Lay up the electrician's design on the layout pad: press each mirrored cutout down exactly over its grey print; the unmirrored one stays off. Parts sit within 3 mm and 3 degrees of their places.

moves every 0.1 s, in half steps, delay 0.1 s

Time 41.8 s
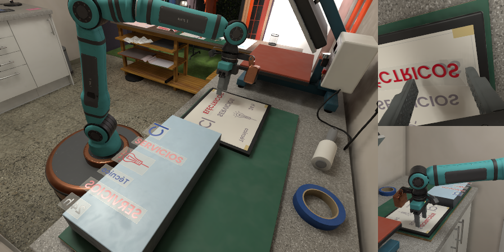C538 R542608444492598484548518586068

R494498492
R486500480
R482504471
R481510467
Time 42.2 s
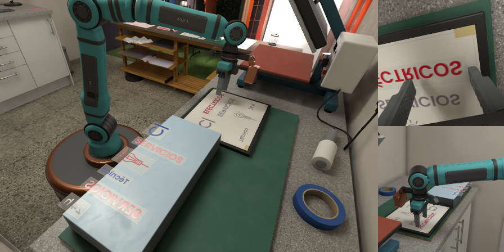C538 R541609443491598484547518586068

R482514471
R486520480
R487518485
R487512478
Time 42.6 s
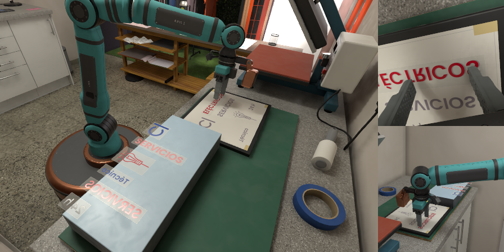C538 R538611438491598485548518586068

R480504464
R468502445
R461502431
R455502422
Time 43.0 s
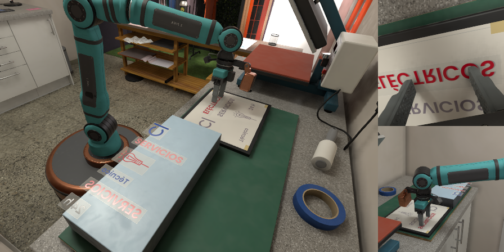C538 R535612433492599485548517586069

R454502417
R452502415
R452502417
R452502417
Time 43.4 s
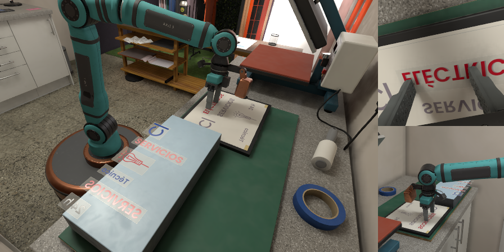C538 R528612420492599486548516586068

R453500419
R455494420
R461480431
R471460450
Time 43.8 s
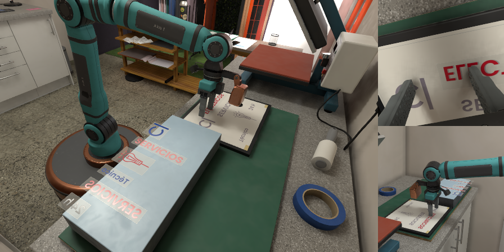C538 R521612407492599486548516586068

R482454473
R491466488
hold
hold
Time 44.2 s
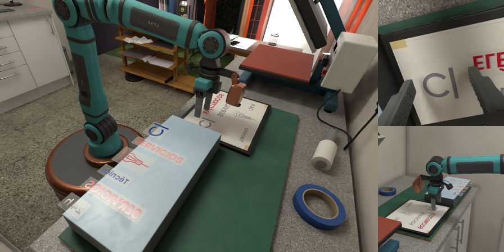C538 R518606402492598485548517586068

R498496501
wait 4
R499496504
hold
hold
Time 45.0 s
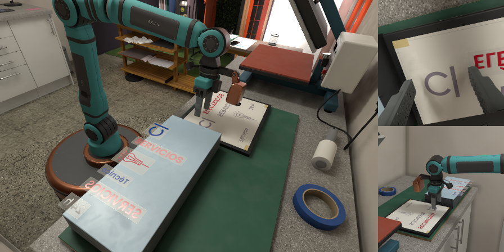C538 R518606402491598485548518586068

R498498501
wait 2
R484484488500492500460
R469468474500480500460
R444444452500466500460
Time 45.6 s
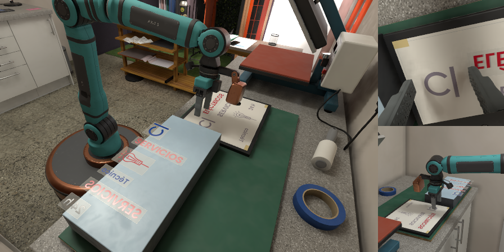C538 R517605401492598484546518587068

R423426433500454500500
R407422416496444501500
R395426405491436502500
R387446397487432503478
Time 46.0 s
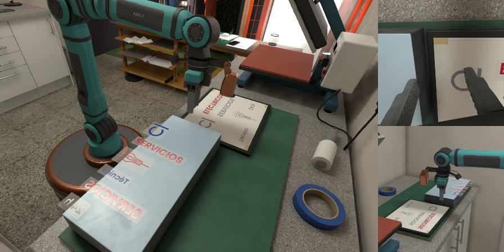C538 R505594390496598483522518596037

R379462393481432504500
R376480389476430505500
R374490388473430502500
R372496388471430499500
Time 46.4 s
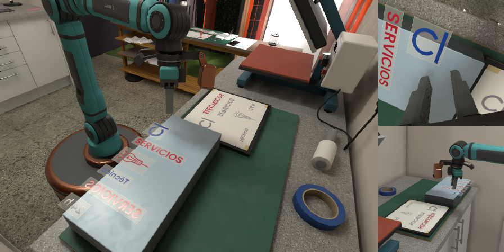C538 R486588372504596473483527595025

R372496388470432495500
R378498391471434493500
R383498396471438491500
R390500400472444487500
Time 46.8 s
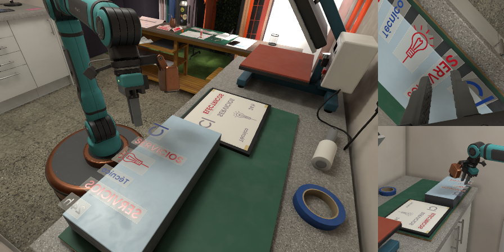C538 R466588354519591463451541577025

R393502405472450481500
R397506406471454477500
R402518403468456470500
R416526402469460468500
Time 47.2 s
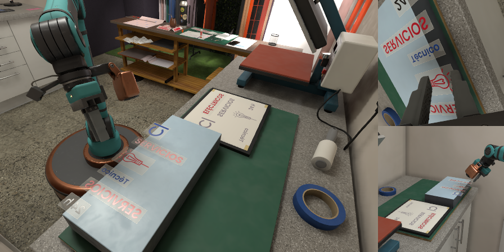C538 R450589339540582459437557552025

R449534420475472474500
R485534443
R503526472494494492500
hold
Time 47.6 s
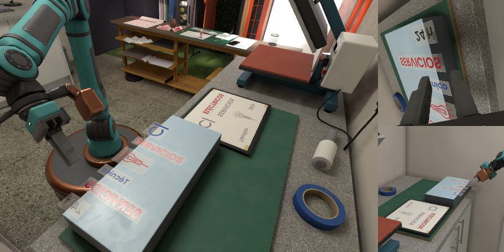C538 R442595326557570458439571535025

hold
hold
R500498502
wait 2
R507504497496500493500
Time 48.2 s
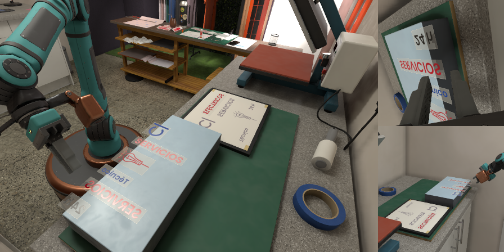C538 R443596325558569458440572534025

R514510491491500486500
R522518487488500481500
R526522486488500481500
R526522486491500486500
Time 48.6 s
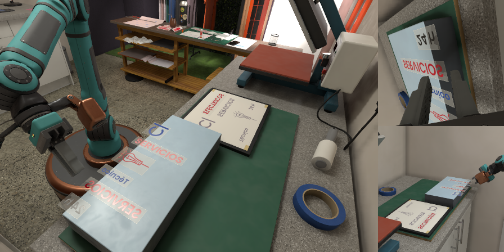C538 R445598323563563455445577531025

R526520488
R523514489
R520506492
R512496495
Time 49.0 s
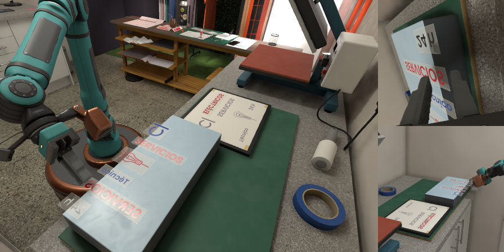C538 R450602321566559453449581529025

R504488499
R500482502
R498480501
R498484501
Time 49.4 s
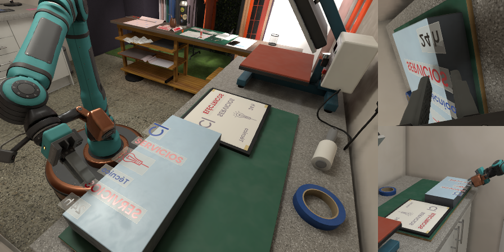C538 R451601320566559453449581529025

hold
hold
hold
hold
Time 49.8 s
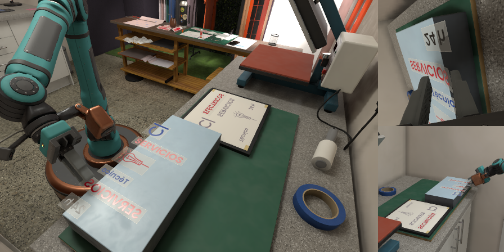C538 R451599320566559453449581529025

R500498502500500500474
hold
hold
hold
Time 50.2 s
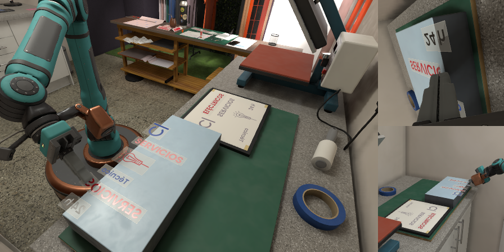C538 R451599320566559453449581529000

R500496502
R500494502501500502500
R500492502503500507500
R500490502504500509500
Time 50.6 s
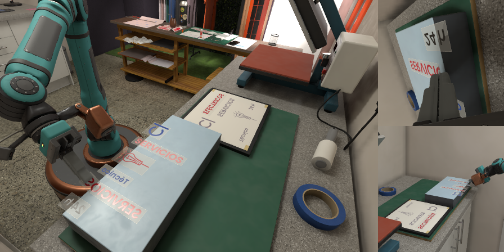C538 R451599320565560454447580529000

R500490502504500509500
R500490502504500507500
R502490500506500510500
R504484501507498512500
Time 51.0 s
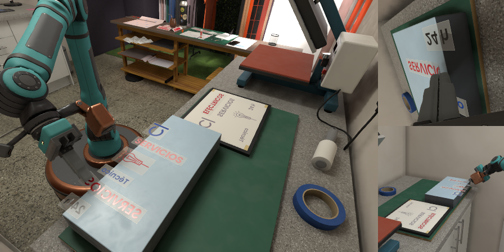C538 R451598320562565455443576532000

R507478497508498516500
R512470495512498519500
R518464492513500524500
R523464489514500526500
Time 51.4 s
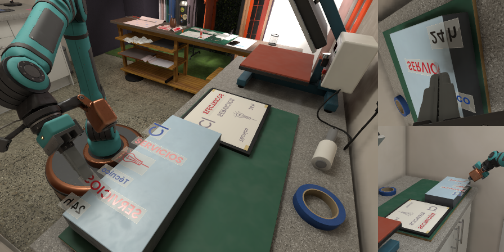C538 R453594319554574460435567536000

R524466487515500524500
R519468490512500519500
R516458492510500517500
R521442491508500516500
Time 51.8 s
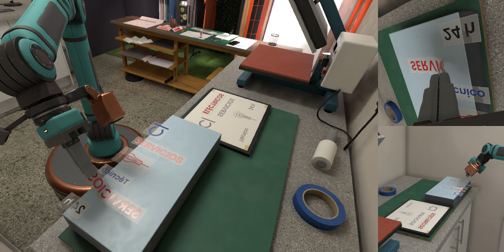C538 R456589317545583466428556541000

R530418487510498519500
R540396481511500521500
R544380478513500524500
R550372479514502526500
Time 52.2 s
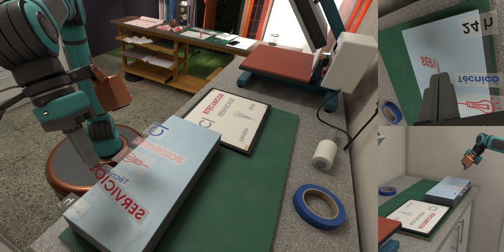C538 R462574314535589471422545544000

R559382504515512524500
R574408544513528522500
R588438589511546515500
R596466623508558510500
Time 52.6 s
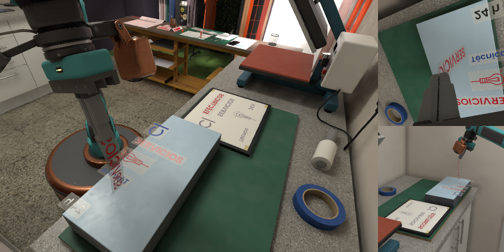C538 R473559318520595476423530556000

R597486638506566508500
R597498646505568505500
R599504647505570503500
R599504649506570501500
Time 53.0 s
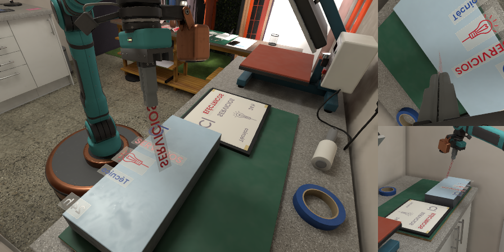C538 R490557341506596473449526582000

R597502648508570502500
R597502648508570500500
R597504648508568500500
R597508646508568500500
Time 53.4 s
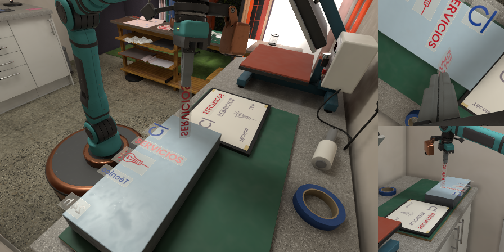C538 R506558364495597477484522596000

R596518644508568500500
R595528639506568499500
R590540634506564499500
R583550628505560497500
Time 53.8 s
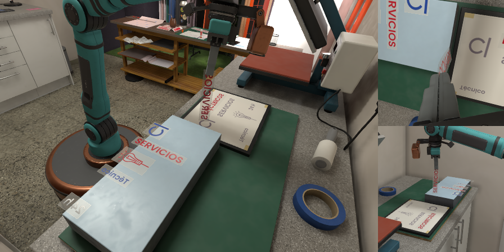C538 R522562387487598483521519596000

R570554611505552497500
R555550587502542499500
R538536558502530499500
R519520531
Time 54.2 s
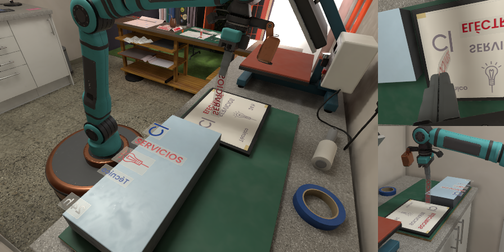C538 R532571402484598488545518588000

hold
hold
hold
R500498502
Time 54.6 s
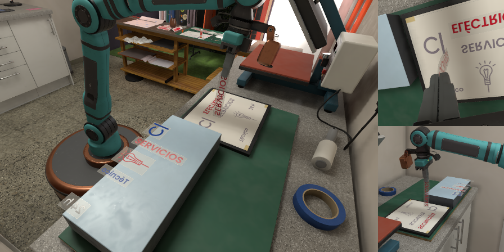C538 R533572404484598489548517586000

R501500504
R507512516
R515526532
R523540549
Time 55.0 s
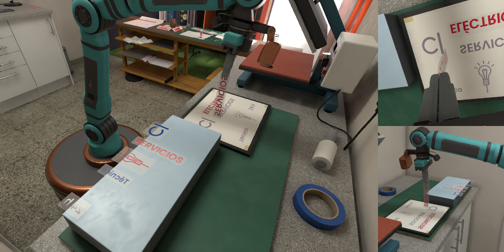C538 R534574406484598489548517586000

R529550560
R534556566
R535558568
R535560568
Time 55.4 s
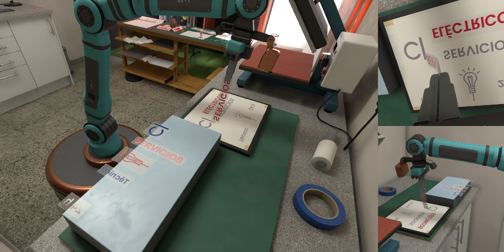C538 R540582415484598489548518586000

R535560568
R533562567
R534562566
R529560560
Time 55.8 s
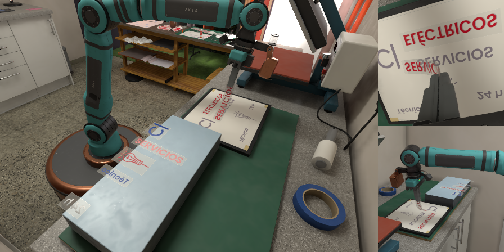C538 R546593426484598489548518586000

R528556554
R522550544
R518544537
R512536527
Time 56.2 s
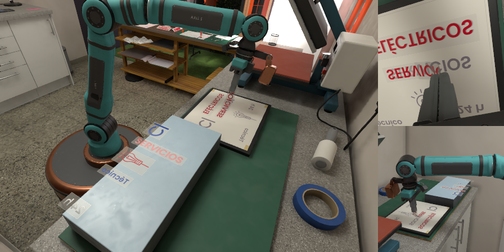C538 R550602434484598489548518586000

R508530520
R505526512
R502522509
R501520504
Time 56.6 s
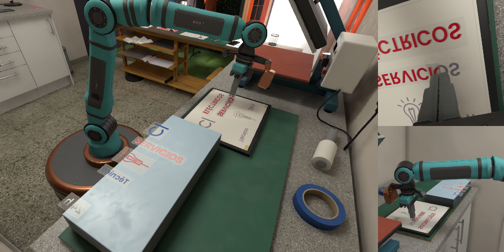C538 R551607437484598489548517586000

R499516504
R500510502
hold
hold
R500504502500500500540
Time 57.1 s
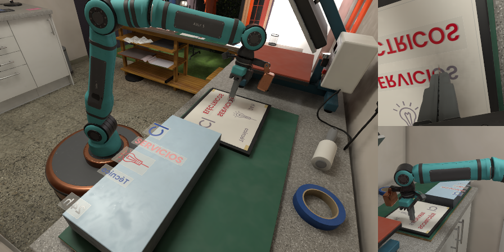C538 R551609437484598489548518586000

R500502502500500500540
R498502501500500500540
R498498500500500498540
hold
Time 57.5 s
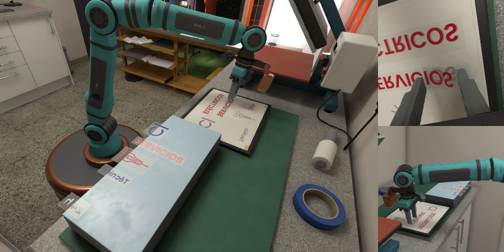C538 R552610437484598489547518586061

R498496500
R497496497
R491496488497500495500
R485496478494498490500
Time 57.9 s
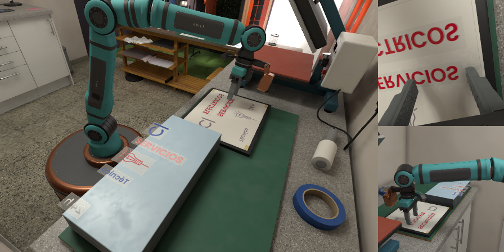C538 R551609436485598489548517586062

R482502471493498488500
R482508471495498488500
R487516478
R488518481
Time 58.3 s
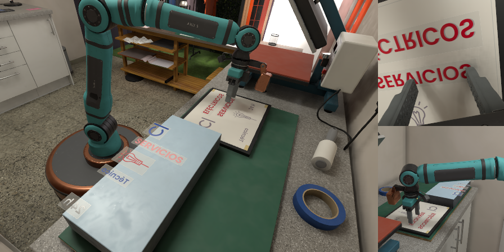C538 R549611432491598485548517586062

R487514478
R481506467
R469502448498500500500
R461502431
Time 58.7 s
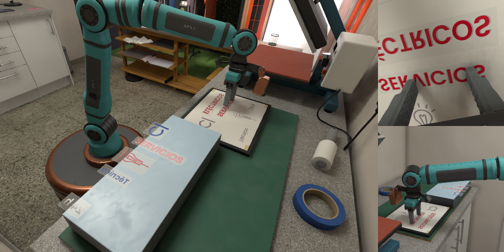C538 R547612428492599486548516586062

R453502419
R452502417
R450502414
R450500414
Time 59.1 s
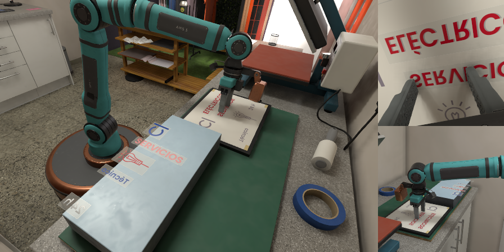C538 R539612415492599486548516586065

R452496415
R455490420
R465472438
R474454461
